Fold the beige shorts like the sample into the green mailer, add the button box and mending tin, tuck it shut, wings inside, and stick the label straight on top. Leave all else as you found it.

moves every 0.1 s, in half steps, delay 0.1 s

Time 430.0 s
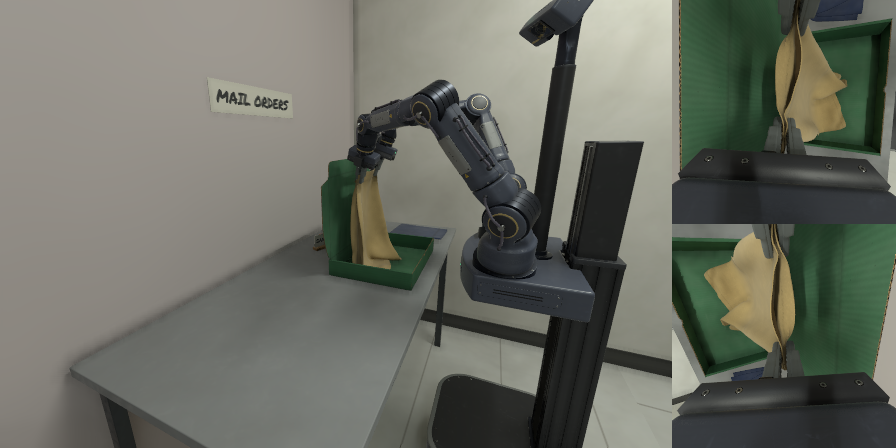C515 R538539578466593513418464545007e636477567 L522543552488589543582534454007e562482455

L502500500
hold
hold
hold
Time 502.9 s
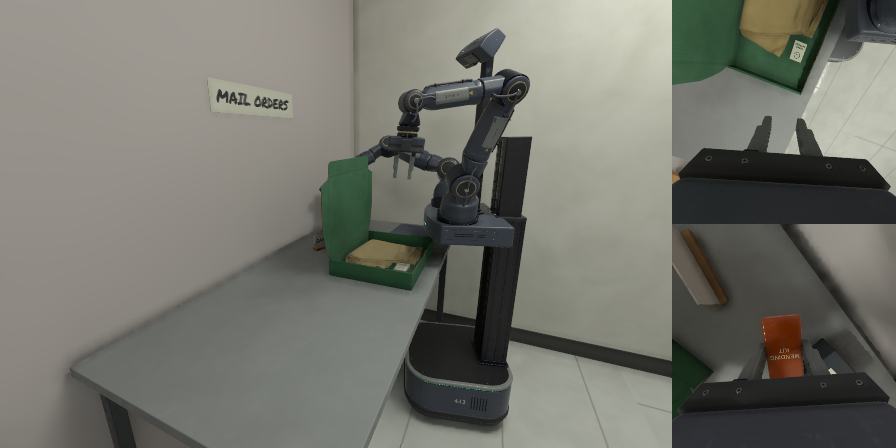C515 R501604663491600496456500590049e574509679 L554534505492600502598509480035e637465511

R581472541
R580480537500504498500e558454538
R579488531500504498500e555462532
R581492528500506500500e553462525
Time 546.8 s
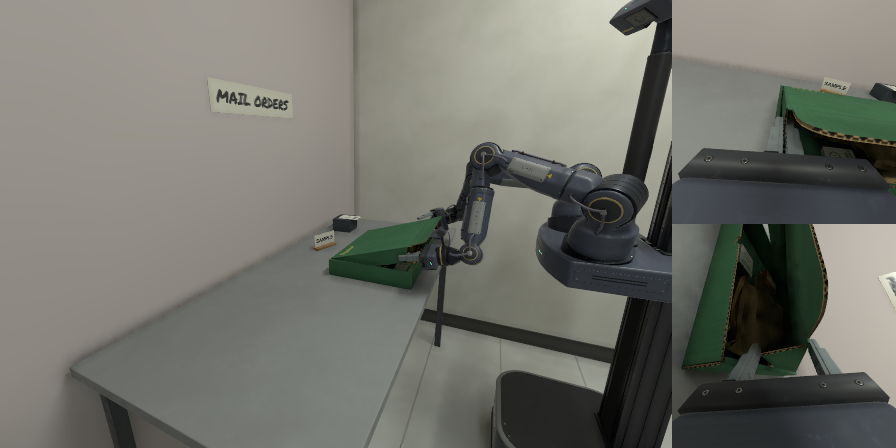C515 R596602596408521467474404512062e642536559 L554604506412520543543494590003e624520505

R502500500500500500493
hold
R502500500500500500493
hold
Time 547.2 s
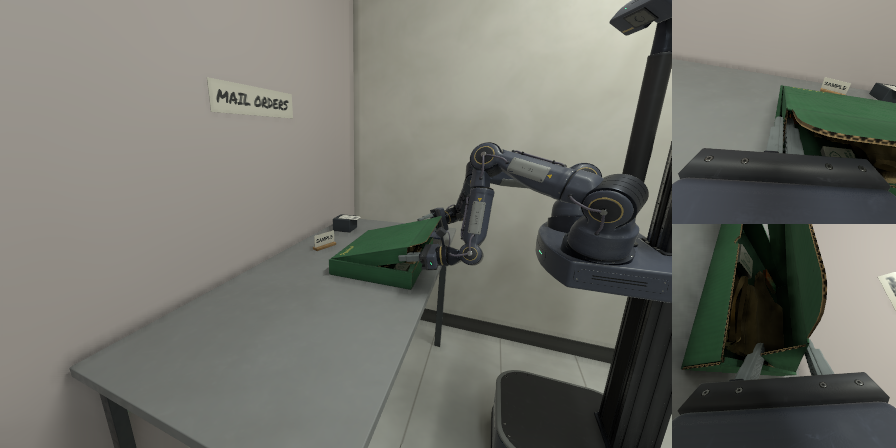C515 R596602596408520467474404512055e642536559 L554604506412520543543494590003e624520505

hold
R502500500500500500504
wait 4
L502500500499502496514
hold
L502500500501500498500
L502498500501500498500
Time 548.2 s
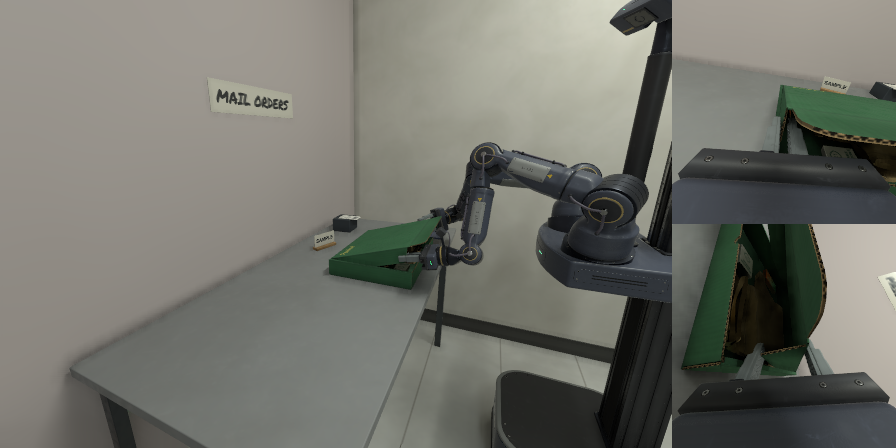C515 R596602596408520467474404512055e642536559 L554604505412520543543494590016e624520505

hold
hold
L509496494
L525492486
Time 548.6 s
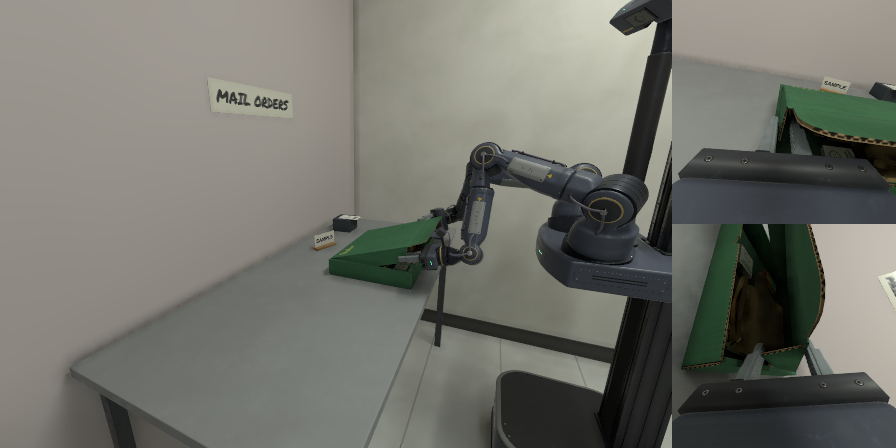C515 R596602596408520467474404513055e642536559 L555604505412520543543494590017e624520505

L546488479
L563486473500502498500e512490509
L578482474499504496500e520486514
L587478484501504494500
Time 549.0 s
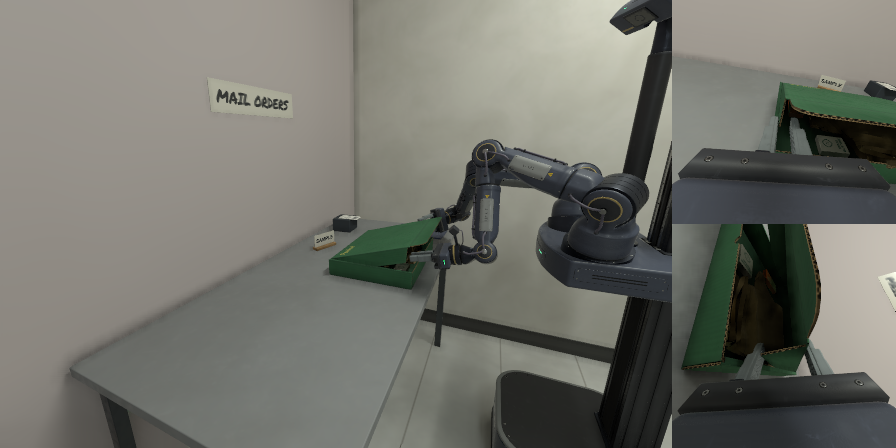C515 R596602596408520467474404512055e642536559 L568601500413522544544493590017e627517507

L586474500500506492500
L568472519498508492500
L558472538499512488500
L552474554498514484500
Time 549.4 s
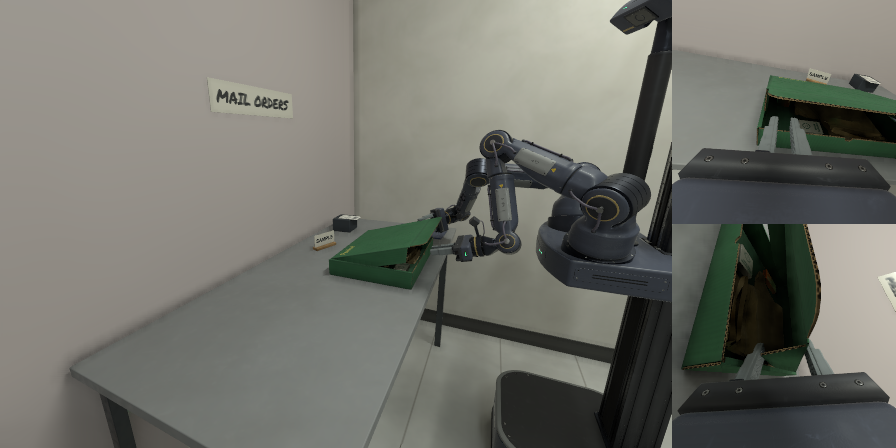C515 R596602596408520467475404512055e642536559 L584595504418529549549490587017e635507508

L550474566498514482500e564424491
L550472573498514482500
L544470574498516482500
L536468574497516480500
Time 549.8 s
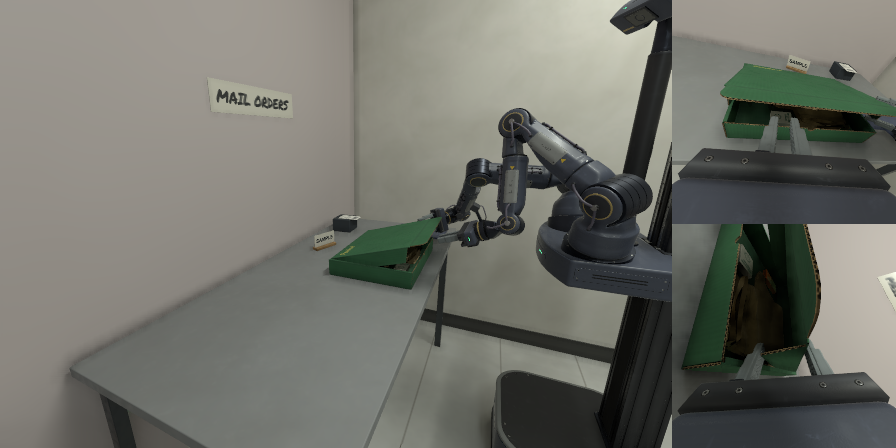C515 R596602596408520467475404512055e642536559 L593590517427539556555485582017e645495506

L527468574497516480500
L524468575497516480500
L521470579497516480500e516456455
L521478581498516482500e507472468
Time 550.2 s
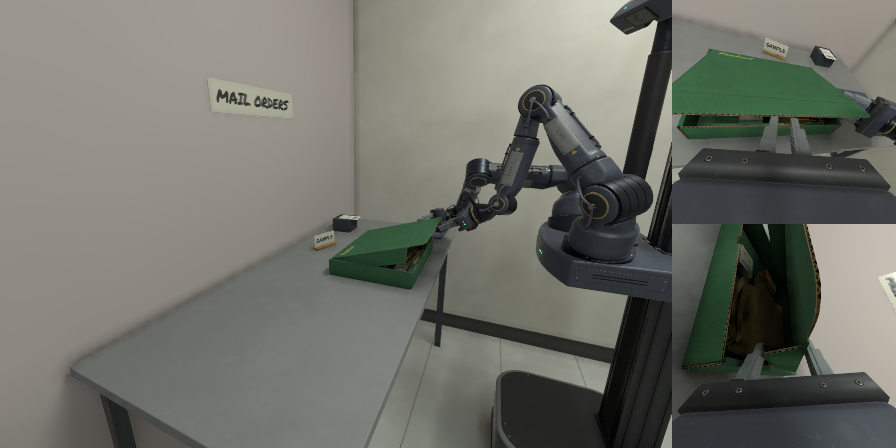C515 R596602596408520467475404512055e642536559 L599582537443551564563477575017e654477493

L521488579498516482500e495488481
L521494579498514484500e489498490
L521496579499512486500e487504499
L521498583499512486500
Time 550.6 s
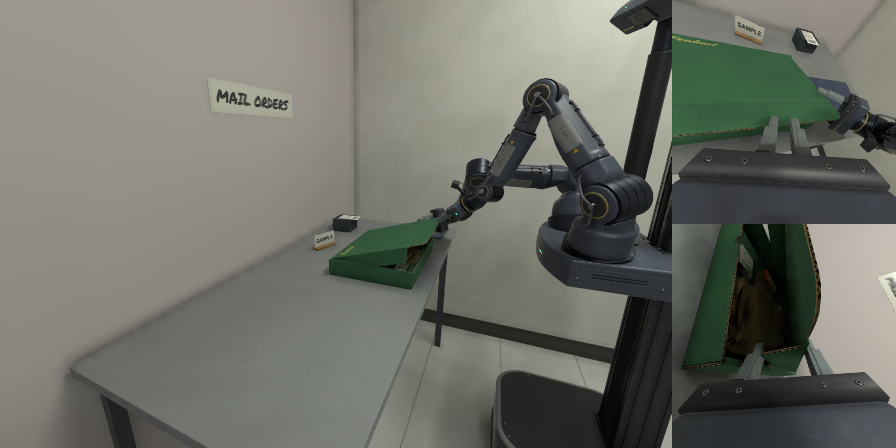C515 R596602596408520467475404512055e642536559 L604581555456558568567470568017e653476490

L519500582499510486500
L518504578499510486500
L516508570499510488500
L510510551501506494500
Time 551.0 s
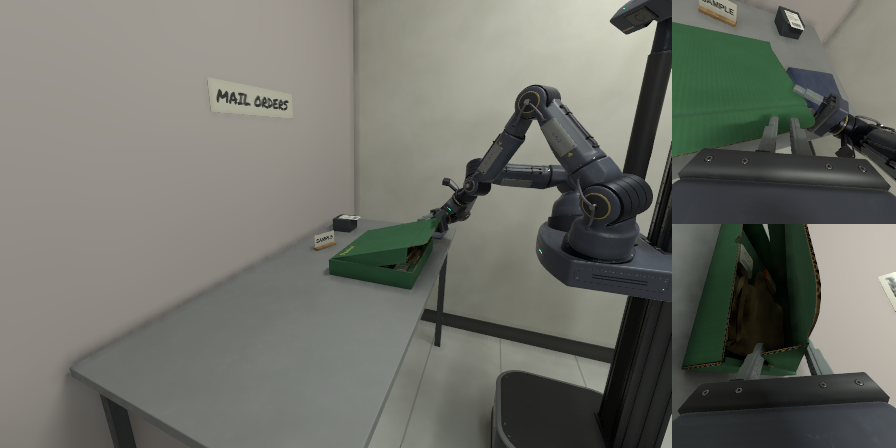C515 R596602596408520467475404512055e642536559 L607582572468563571569464563017e648480493

L507512529501504496500
L505506511
hold
hold
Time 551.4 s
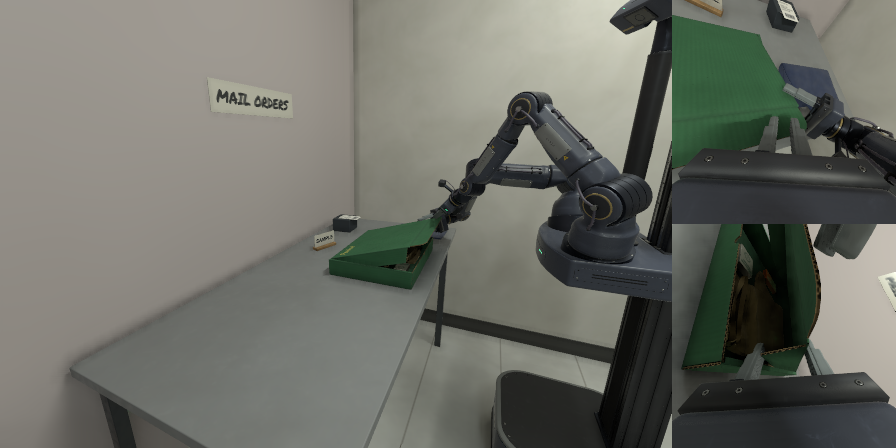C515 R596602596408520467474404512055e642536559 L608584577470564571569463562017e646482494

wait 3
L499498496
hold
L501498498
hold
hold
L503502497500500502495
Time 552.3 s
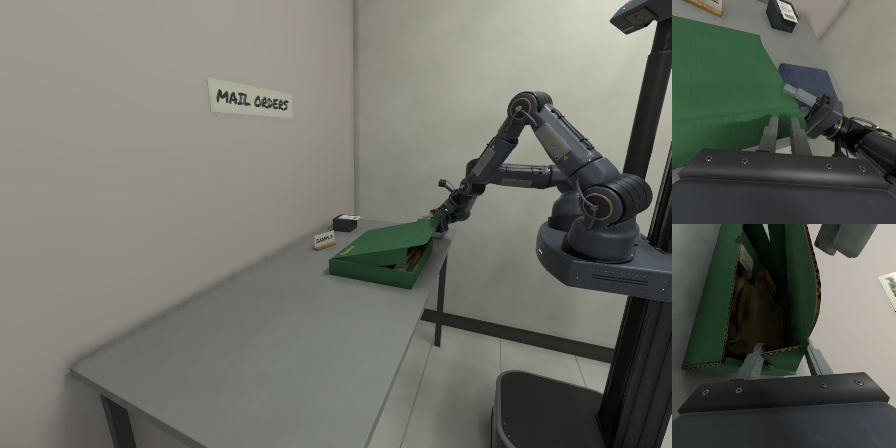C515 R596602596408520467474404512055e642536559 L608584576470563571569463562017e646482494

L505506497499500504500
L507510496501498504500
L507512496503498505500
L507514494501500506497
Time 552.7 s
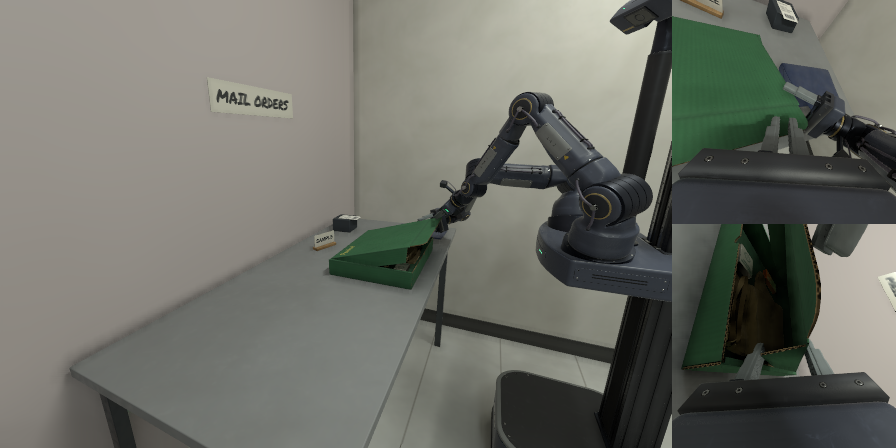C515 R596602596408520467474404512055e642536559 L609586576468562571569464563012e649483497

L507514494501500506500
L507512494503500505497
L507512494503500505500
L507512496501500506500
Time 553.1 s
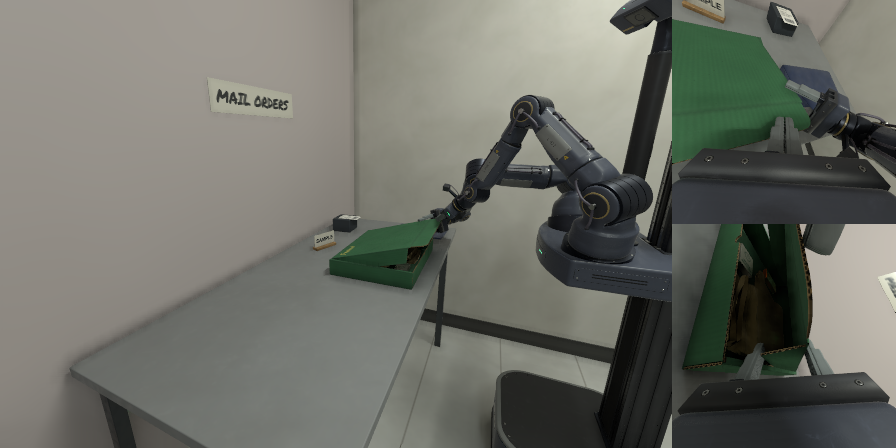C515 R597603596408520467475404512055e642537560 L610588575465559572571466562000e651485500

L507516496501500506500
L507516496501502506500
L507518496501502504500e511518520
L507516496500500502500e508516517
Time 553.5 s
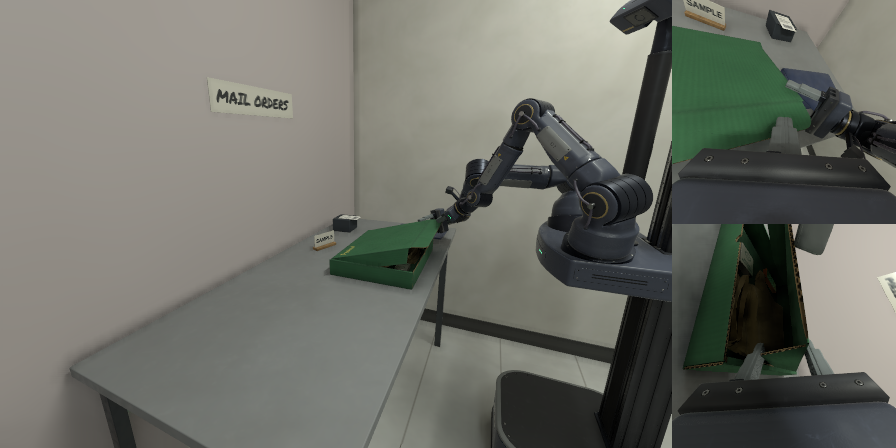C515 R597603596408520467475404512055e642537560 L610590575462555574573469561000e656488505

L507514496500500500500e500512510
L505514497
hold
hold
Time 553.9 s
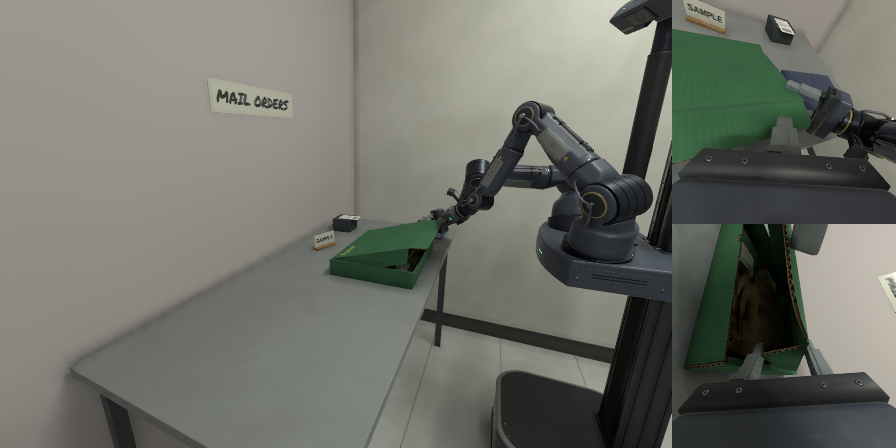C515 R597603596408520467475404512055e642537560 L610591575461553575573469561000e656489506

R499490496498500499490 L506516499498502499500
L508524498498502500500
L506530501499502502500
L506532501501502504500
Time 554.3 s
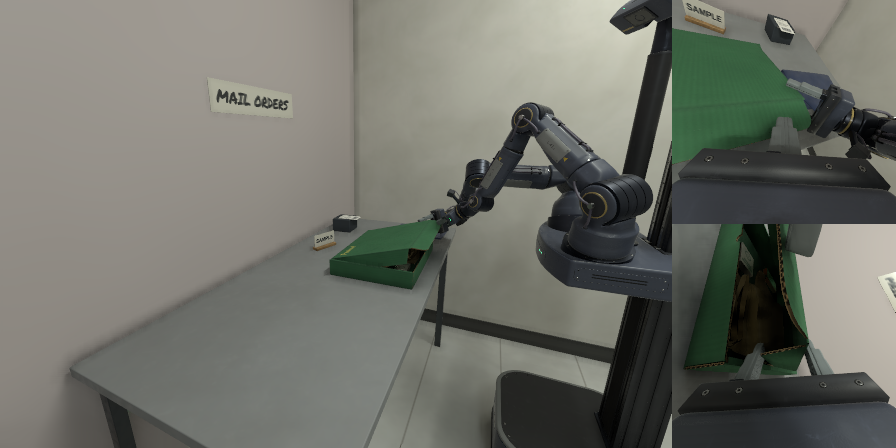C515 R597603596408520467475404512055e642537560 L610592575460553575574470560000e657490507

L505532503501502506500
L503532503501502506500
L503528503501502506500
L501526504501502506500
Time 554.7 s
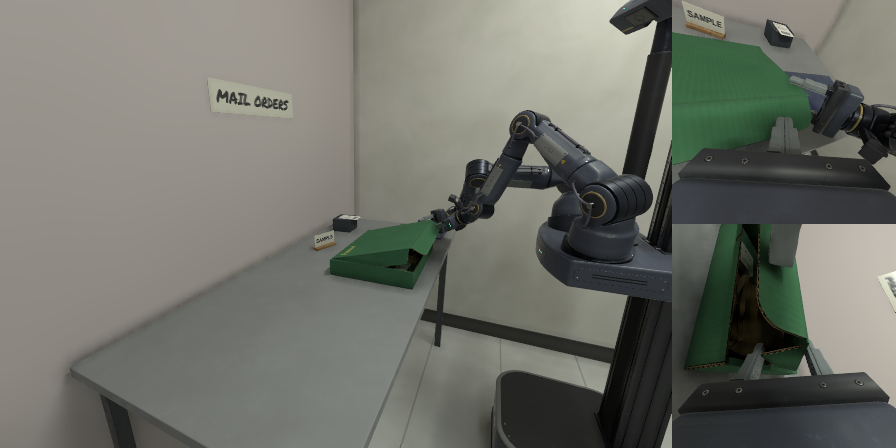C515 R597603597408520467475404512055e642537560 L609597576457547577576473559000e659497513

L501526506501502506500
L499524506503500505500
L499522504503500505500
L497520505501502506500
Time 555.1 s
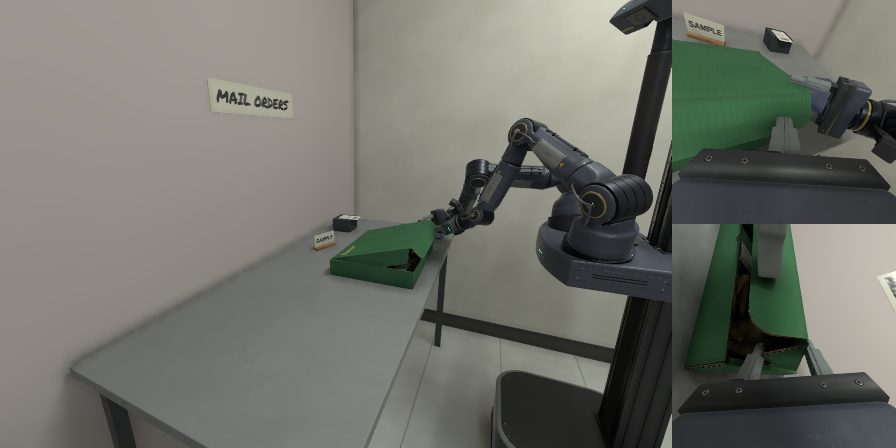C515 R597603597408520467475404512055e642537560 L608600577454542578578476559000e660503517

L497516505501502504500
L497514503500500502500
L499510502500500500500
hold
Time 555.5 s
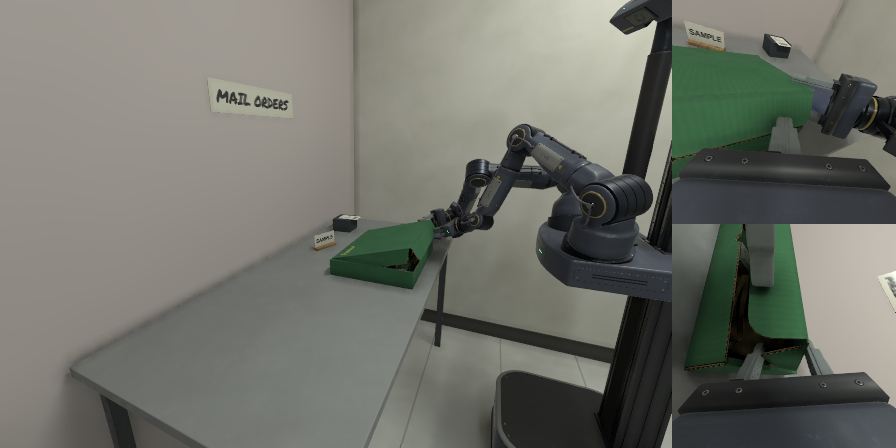C515 R597603597408520467475404512055e642537560 L607602578452538579579479558000e661506518

hold
L498508500500500500500
L494508501502500501500
L491510504503502505500
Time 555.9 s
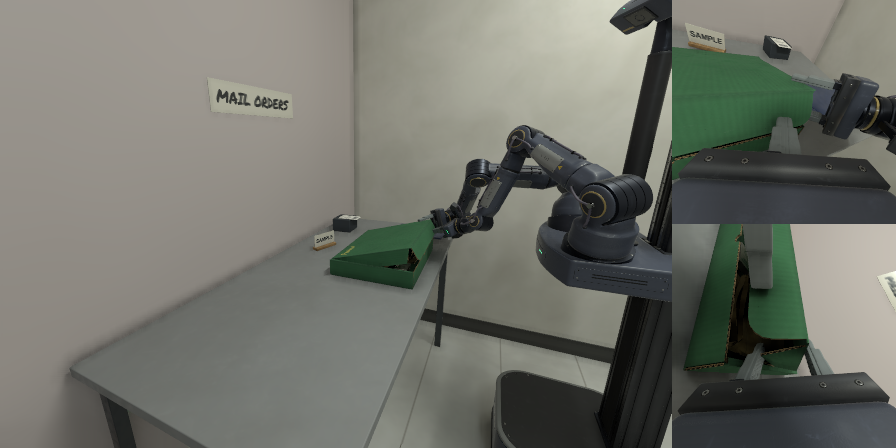C515 R597603597408520467475404513055e642537560 L607602578452537579579479558000e661507518

L487510505504502507500e499530513
L487512505504500507500
L489510505504500509500
L489512505504500509500
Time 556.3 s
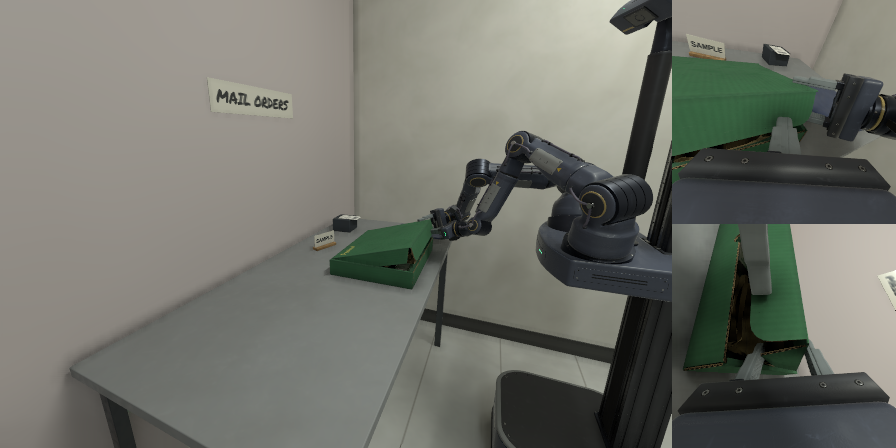C515 R596603597408520467475404513055e642537560 L605603579450530581581483556000e662513521

L487512507504500507500
L487510507504500507500
L487510507504500507500
L485510506504500507500
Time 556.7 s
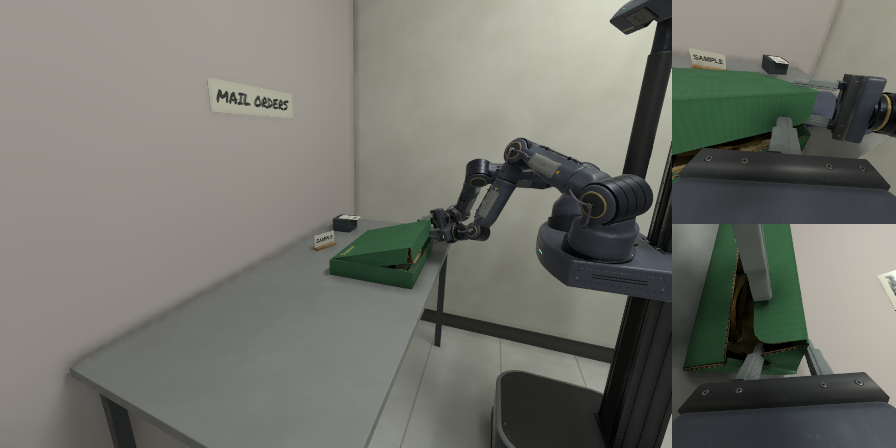C515 R596603597408520467475404513055e642537560 L603604580448522582582487556000e662518523

L485510506502500508500
L487508505501500506500
L491506504500500502500
hold
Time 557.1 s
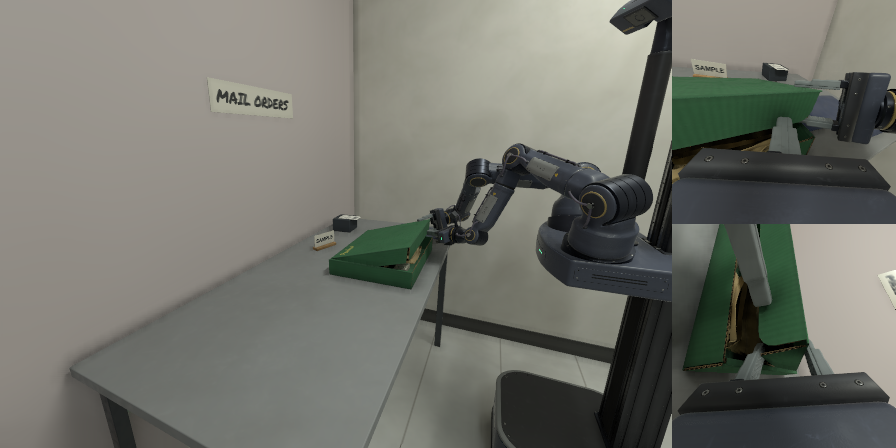C515 R596603597408520468475404513055e642537560 L601605581447517583583490555000e662522524

hold
hold
L489502505500498502500
L483500508501498506500
L483500508501498506500
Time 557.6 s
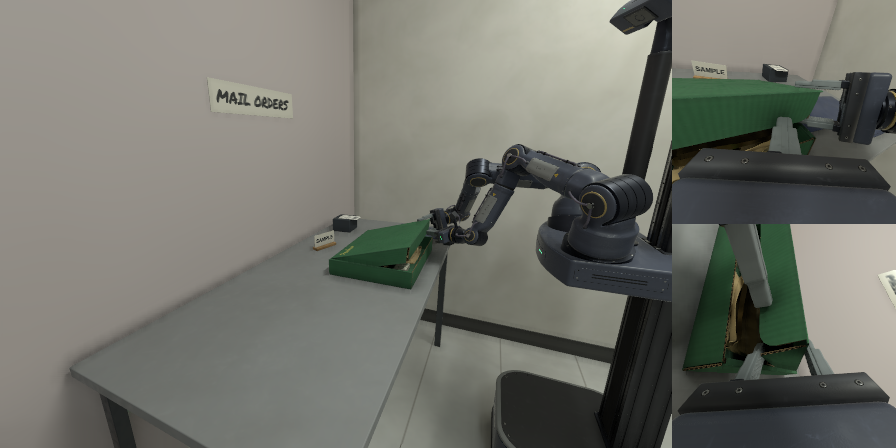C515 R596603597408520468474404513055e642536559 L600604582446515583583491556000e662524524

L487502507501500504500
L491502504
hold
hold
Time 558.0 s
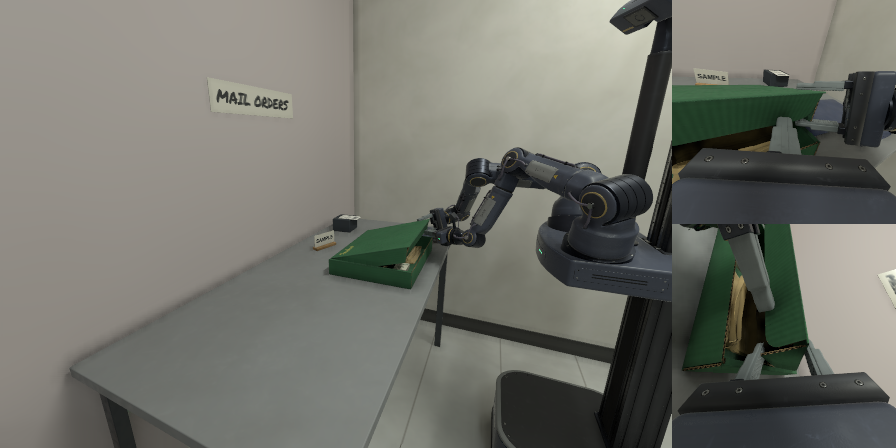C515 R596602597408520468474404513055e642536559 L599604582445512583583493556000e661525525

hold
L501500498499498496500
L508498492499498494500
L512492489497500495500
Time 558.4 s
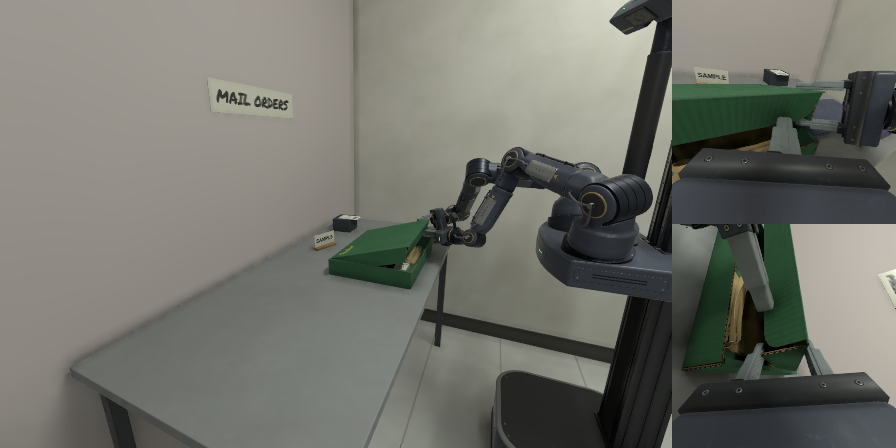C515 R596602597408520468474404513055e642536559 L600604582445514582582492556000e662524525

L510488489497500495500
L506482490499500494500
L503478493
hold
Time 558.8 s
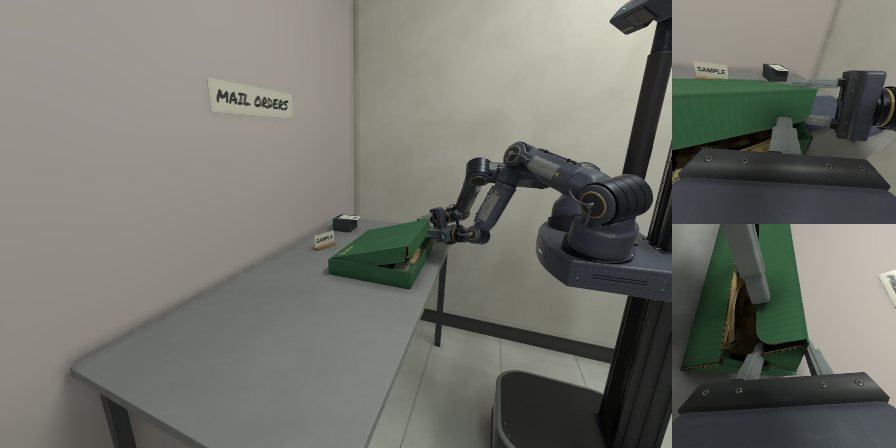C515 R596602596408521467474404514055e642536559 L602602580446518582582490556000e663519524

L498490499
hold
hold
hold
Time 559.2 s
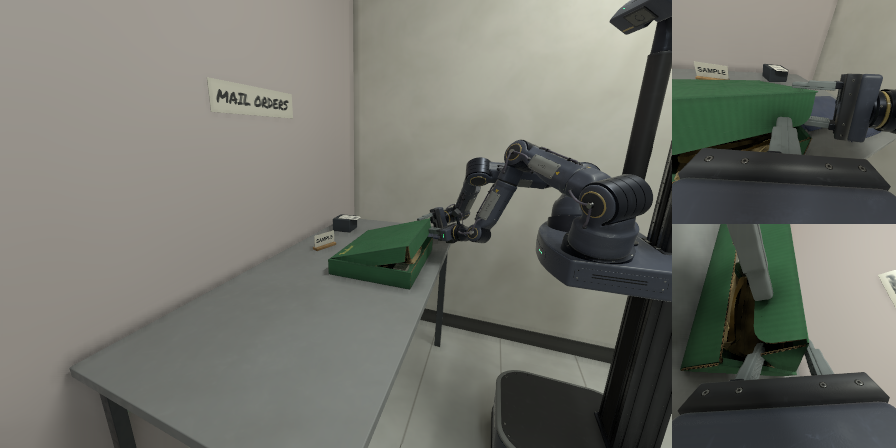C515 R596602596408521467474404514055e642536559 L603602579446518582582490556000e663519523

R501498498500500500500
hold
L496496501500498500500
hold
R503500497500500502515 L498496500
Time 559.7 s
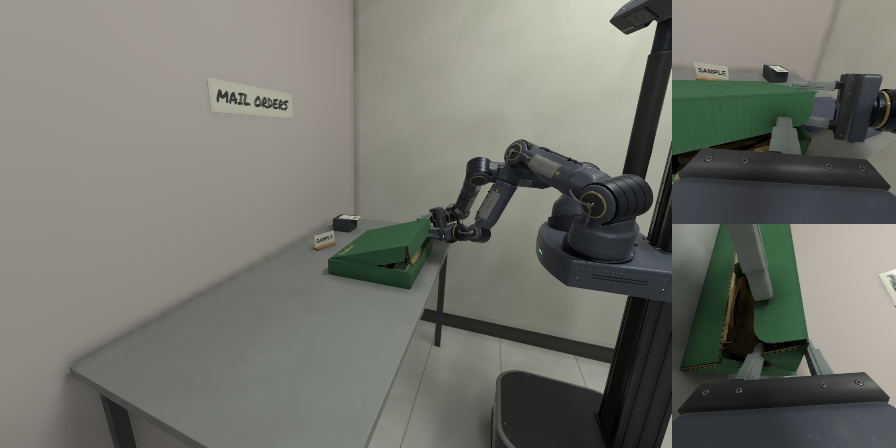C515 R596601596408521467473405514055e642535559 L603602580446518582582490556000e663518523

R503500497500500502513 L498492499503500503500
L500488498506500509500
L500486498509500512500
L503488497507500513500
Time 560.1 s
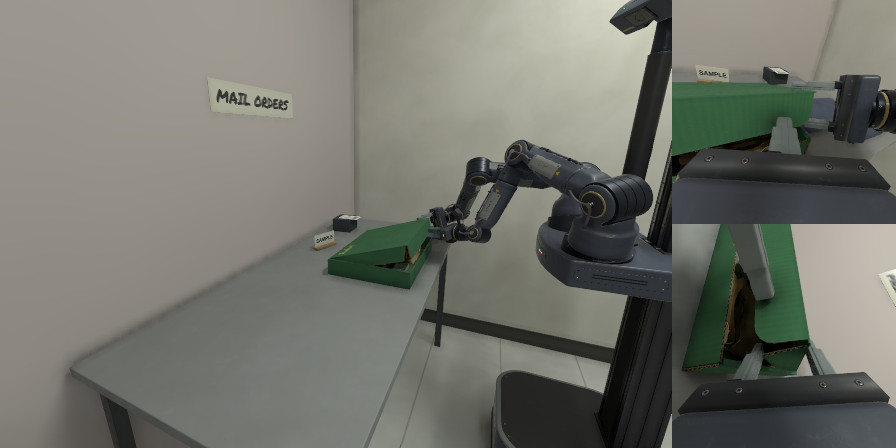C515 R596601596408521467474404514070e642535559 L603600580445514583582492556000e664520524

L503490495507500513500
L503488495507500511500
R501500498502500500500e506488515 L501492498504500507500
Re517464537
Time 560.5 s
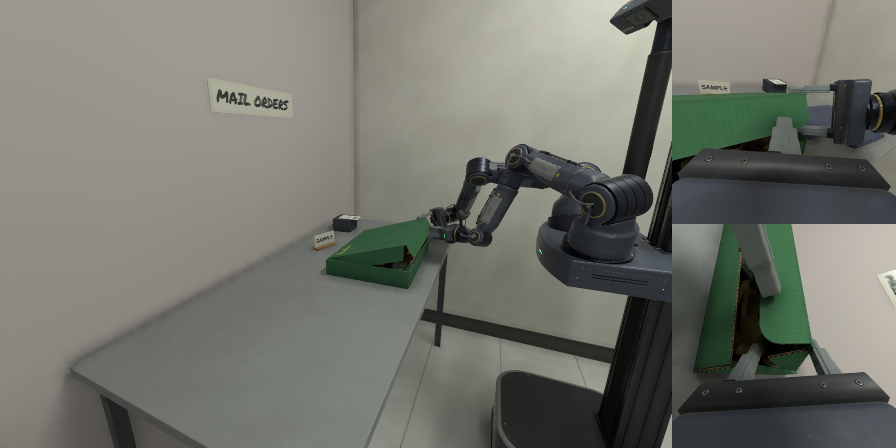C515 R596601596408520467474404514069e642534560 L603598579445505583583497556000e665523525

Re526452551 L500498498
Re531454554
Re533462554
Re535468553
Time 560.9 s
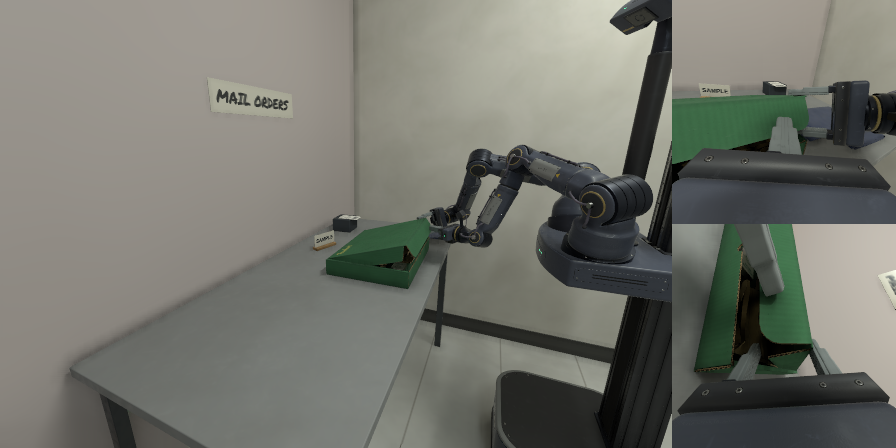C515 R596602596408520467474404513068e649524572 L603598579445505583583497556000e665523525

Re539470554
Re541476554
R515496503e538484547
R537496508e525490529
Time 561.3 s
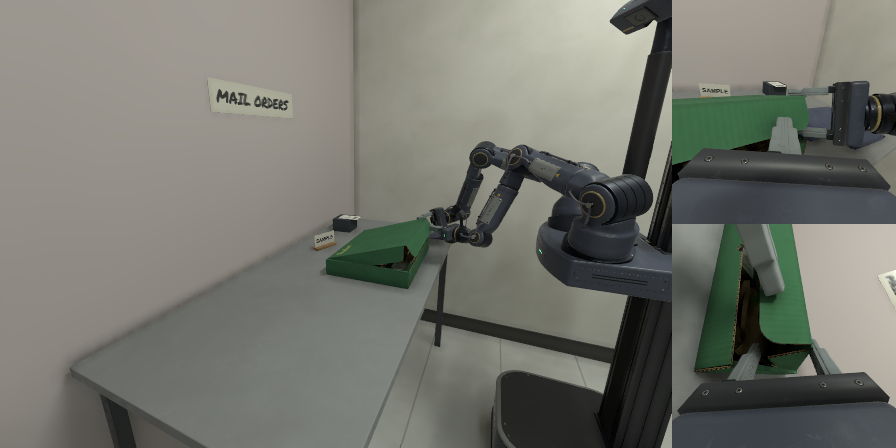C515 R596602596408520467474404513068e658519583 L603598579445505583583497556000e665523525

R552494512e519492520
R556486518501498498500
R543478519506498492500
R524474515511496487500
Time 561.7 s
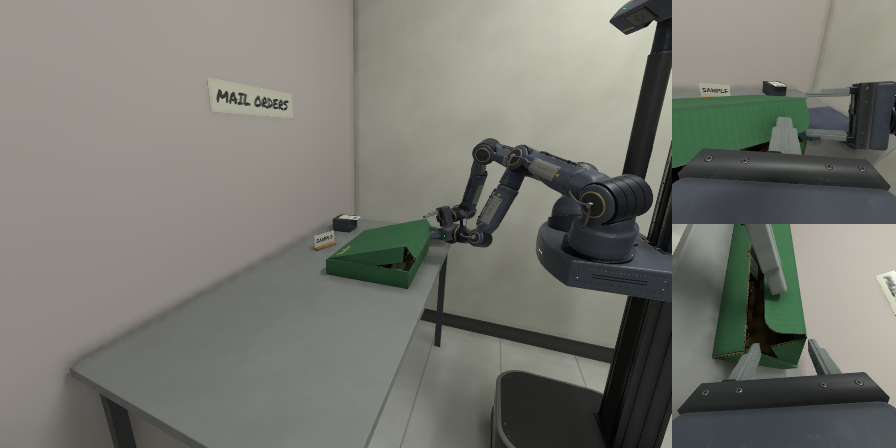C515 R607600600408522467472405512068e662514585 L603598579445505583583497556000e665523525

R509468510514496482500
R504462509515496478500
R503462505514498480500
R502468501511498487500
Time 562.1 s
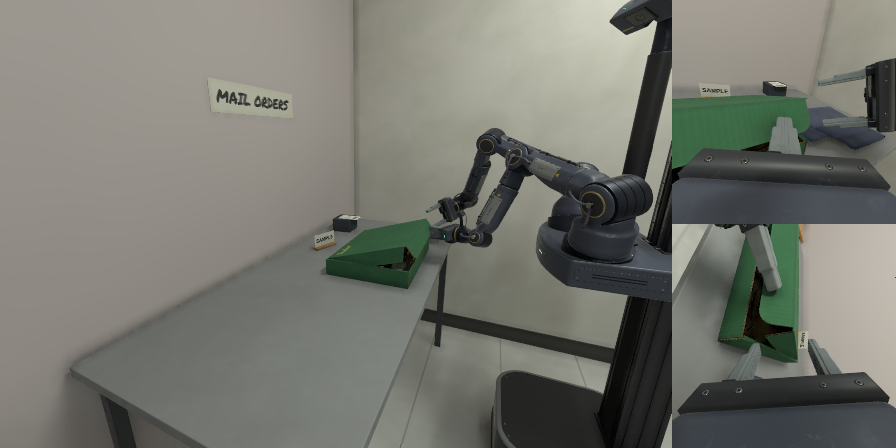C515 R609593603413538468459409501068e663503579 L603598579445505583583497556000e665523525

R500478500506498492500
hold
hold
hold
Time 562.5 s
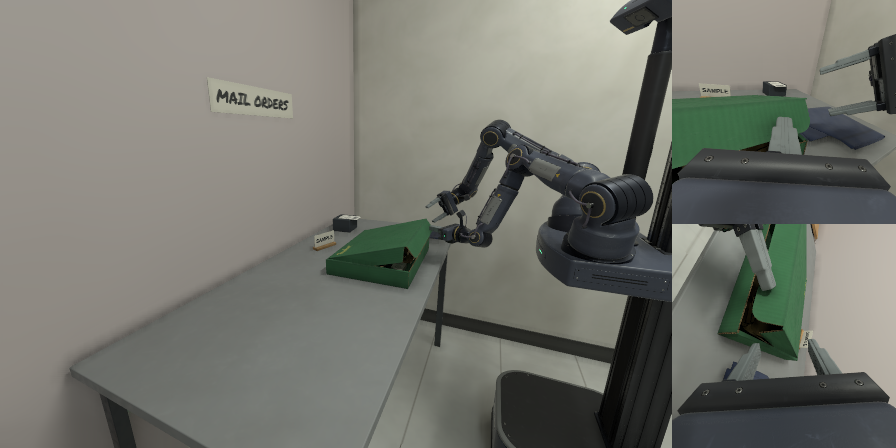C515 R609589603416544469455411497068e663500576 L603598579445505583583497556000e665523525

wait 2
R499496496
hold
R499498496
hold
